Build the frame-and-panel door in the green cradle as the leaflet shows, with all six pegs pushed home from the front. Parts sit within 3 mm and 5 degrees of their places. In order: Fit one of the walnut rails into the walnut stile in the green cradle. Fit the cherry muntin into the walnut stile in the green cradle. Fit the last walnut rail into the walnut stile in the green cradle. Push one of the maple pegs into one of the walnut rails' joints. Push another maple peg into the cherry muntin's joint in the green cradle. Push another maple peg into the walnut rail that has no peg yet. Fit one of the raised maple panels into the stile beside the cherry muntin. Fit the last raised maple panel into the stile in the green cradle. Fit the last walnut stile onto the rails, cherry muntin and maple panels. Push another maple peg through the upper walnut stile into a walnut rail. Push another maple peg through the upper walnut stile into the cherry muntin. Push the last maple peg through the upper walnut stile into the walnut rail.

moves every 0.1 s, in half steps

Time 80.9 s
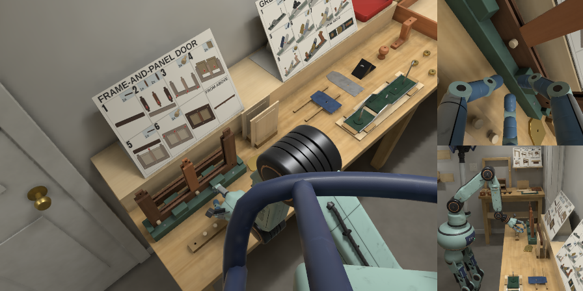C555 R477742369452565559547462580024t500480647i517510646m483510646e520617319

R544498500448500456500
R544498500448500456500
R542498503449502458500
R536500502451502460500
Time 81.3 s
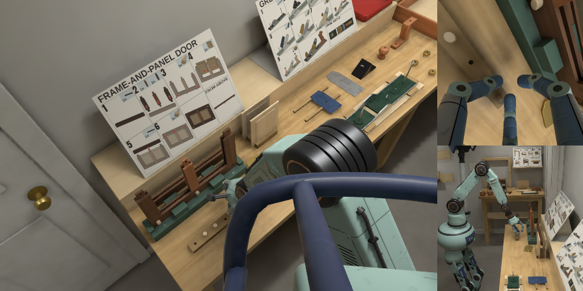C555 R488743367477593529538481590024t500480647i517510646m483510646e528610315

R530500502457500466500
R528502505465500472500
R519504503474500480500
R511504503484500486500
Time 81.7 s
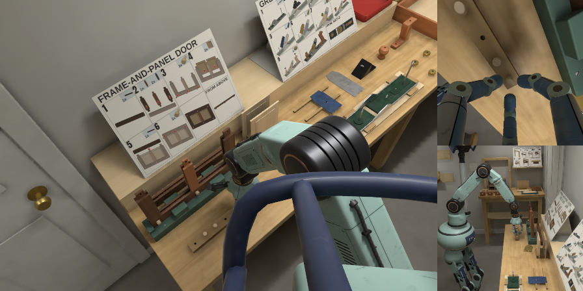C555 R494743367496600503536498593024t500480647i517510646m483510646e527614320

R506502500492500492500
hold
hold
hold
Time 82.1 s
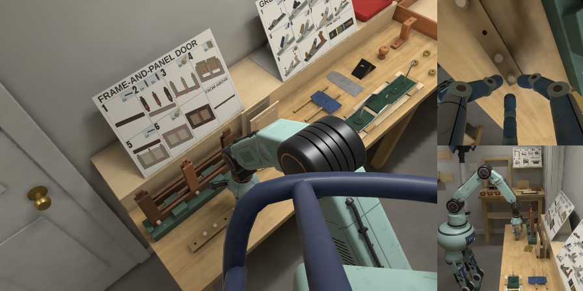C555 R495743367500600500536500593024t500480647i517510646m483510646e527615321

R497510503497500497500
R497520505495502495500
R497524505495502495500
R499522502
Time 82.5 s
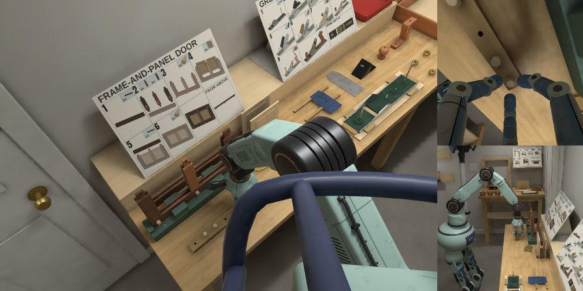C555 R494747367503600496537503593024t500480647i517510646m483510646e525618323

R498518501
R500514500
hold
hold
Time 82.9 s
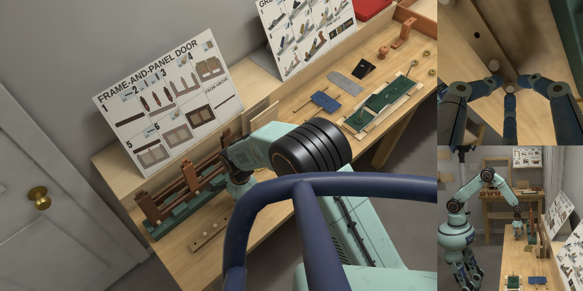C555 R494750367503600496537502593024t500480647i517510646m483510646e524620325

R500500500
hold
Rt500506500i496498500m504498500
hold
Rt500506500i496498500m504498500
Rt500501500
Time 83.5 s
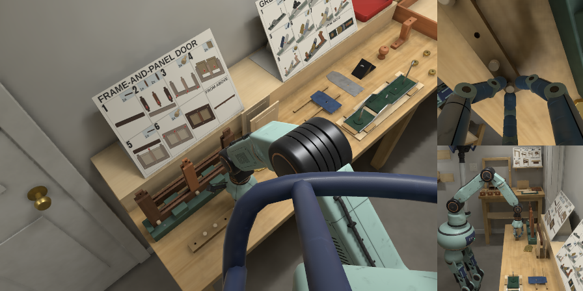C555 R494750367503600496537502593015t500486647i514508647m486508646e524620325

Rt500505497i494496497m506497497
Rt500501500i498499500m502499500
Rt500504498i496498498m504498498
Rt500508497i491495496m509495496
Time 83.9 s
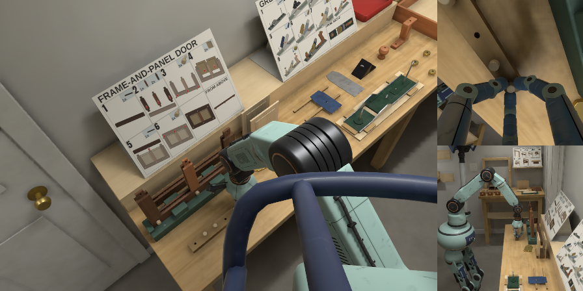C555 R494750367503600496537502593011t500488646i512507646m488507646e524620325

R500496500t500511494i487492492m513492492
R501478502502500501500t500509495i488493493m511493493
R501462504507500504500t500507496i490495494m509494494
R503470510523500516500t500506497i491495495m509495495
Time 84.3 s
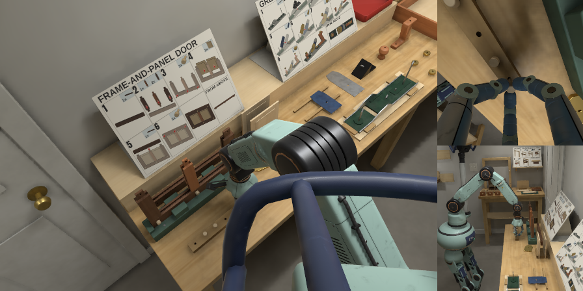C555 R494745368501600499537501593008t500489645i511506645m489506645e526617322

R500488516541500528500
R502498520549502534500t500508497i490495495m510495495
R502500522549502536500
R501500525549500536500
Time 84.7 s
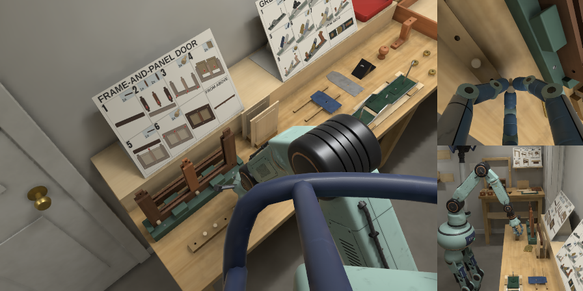C555 R494744373479593531540479589008t500490646i511506646m489507645e531611318

R501502525552500537500t500506496i491496495m508495495
R501502525552500539500t500505497i492496496m507495496
R503502524552500539500t500504498i494497497m506496497
R505502524551498540500t500505498i493497496
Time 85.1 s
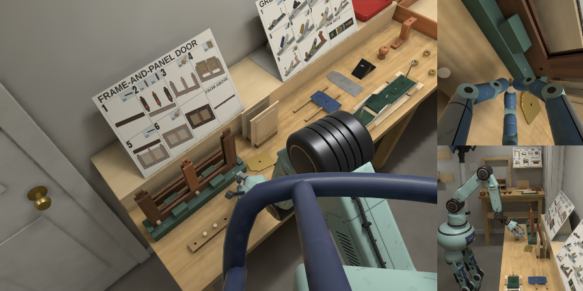C555 R494743380457566562549460577008t500489646i511506646m489506645e530618326

R505502524549498540500i492496496m508496496
R505502524549498540500
R504504522548498539500i493497496m507496496
R503506520541498534500
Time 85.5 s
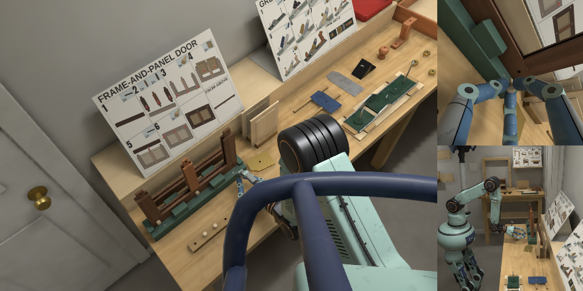C555 R494742386443527577561450562008t500489646i511506646m489507646e529639341

R502508516533498528500
R498510515521498517500
R492512515510498507500
R492508508
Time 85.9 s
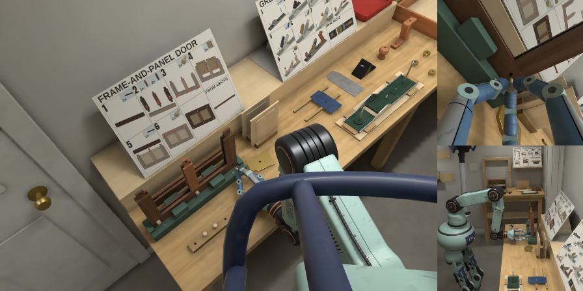C555 R493743389439506579567449555008t500489646i511507645m489507645e529653347

R497504503502500501500
hold
hold
hold
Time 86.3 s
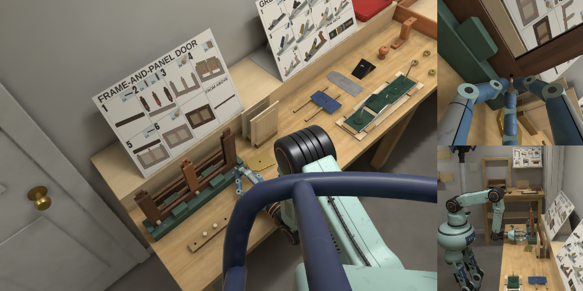C555 R493744390439505579567449554008t500489646i511507645m489507645e529655347

R497500503
R494500508
R494500510
R494500510
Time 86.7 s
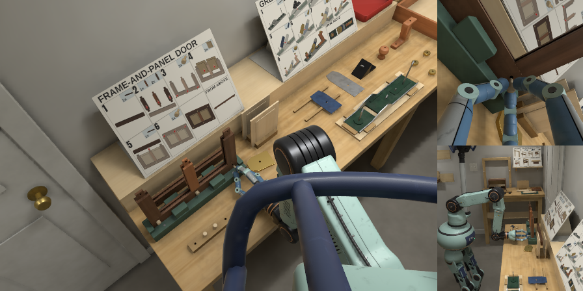C555 R492744391439505579567449554008t500489646i511507645m489507645e529655347

R494500510
R494500510
R494500508
R492502508
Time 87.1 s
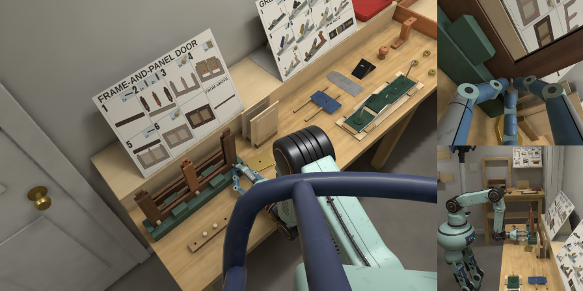C555 R491744393439505579567449554008t500489646i511507645m489507645e528654347

R492502508
R493500510
hold
Rt500506497i491497496m507495496
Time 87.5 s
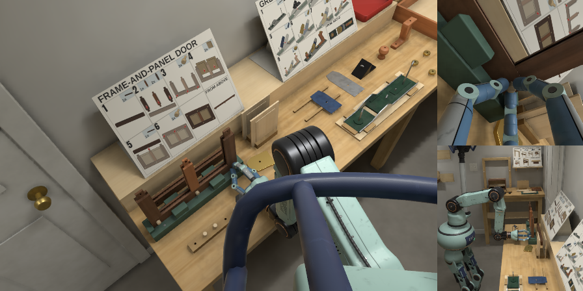C555 R490744395439505579567449554008t500489646i511507645m489507645e528654347

hold
hold
Rt500504498i494498497m505497497
R498502501t500501500i499499500m501499500
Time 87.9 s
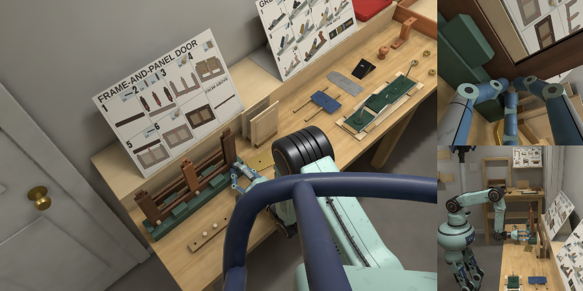C555 R489744395439505579567449554009t500489646i512507645m489507645e528654347

Rt500498500i501501500m499501500
Rt500496500i503502500m497501500
hold
hold
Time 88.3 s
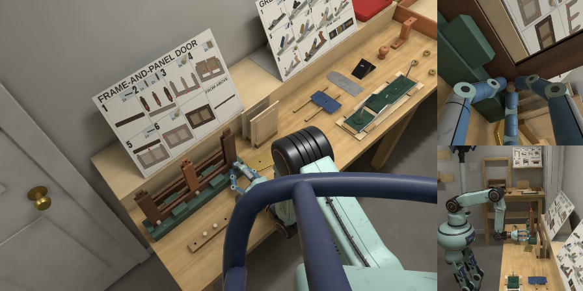C555 R489744395439505579567449554014t500485646i514509646m490508645e528654347

Ri499499500m496501501
Rm495501501
R498502501
Rm494501502
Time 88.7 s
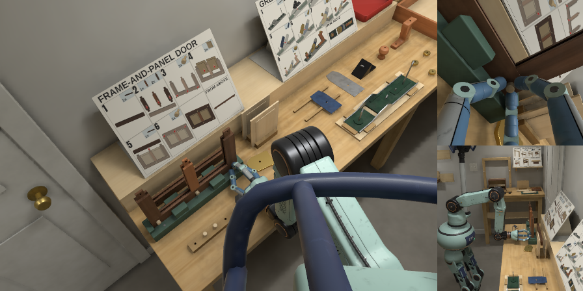C555 R489744394440505579567449554014t500485646i513508646m489509644e527654346

R499504498
R504502493m493500502
R507502488
R509500487m494499501
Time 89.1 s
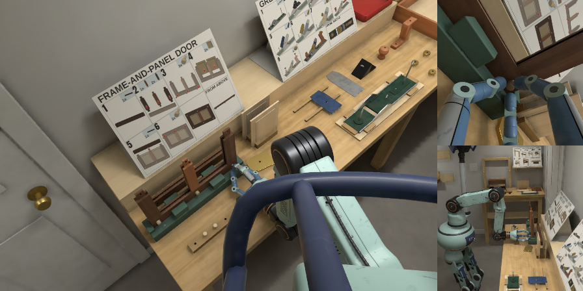C555 R490744393439505579567449554016t500485646i513508646m484509646e527655347

R506498486
R496492487t500499500m501500500
R487488489t500498500i501501500m503500500
R485490498t500497501i502501501
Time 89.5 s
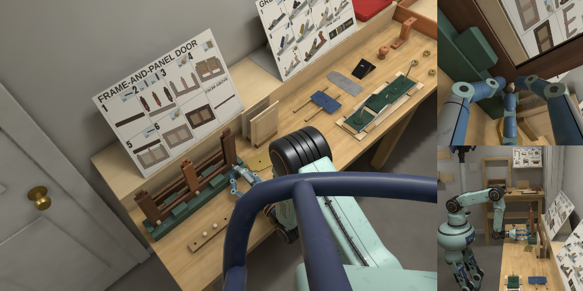C555 R489742390439505579567449554018t500484646i514508646m484509646e526653346

R489494505
R493498506
R495500505
R494500508
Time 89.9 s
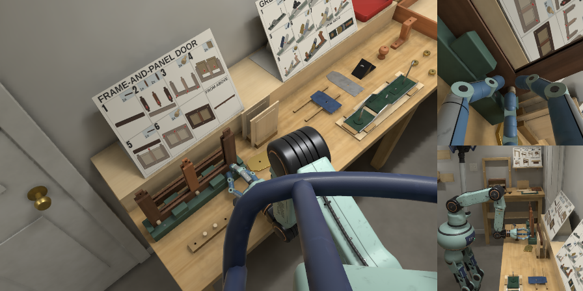C555 R487742392439505579567449554019t500482647i515508647m485509646e525653345

R494500508
R493498506m499500501
hold
hold
